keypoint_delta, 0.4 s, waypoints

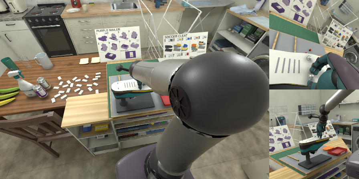R 41 523 484, 0 100 -1, 35 1 94, 21, tips 15 28 124, 24 65 125, 7 65 125, -10 40 66, -21 40 59. Base. Camera 754, 0 76 65, 100 0 0

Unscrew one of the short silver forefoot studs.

R500500501480500528521499473t500500500i500500500r500500500l499500500 B500499500
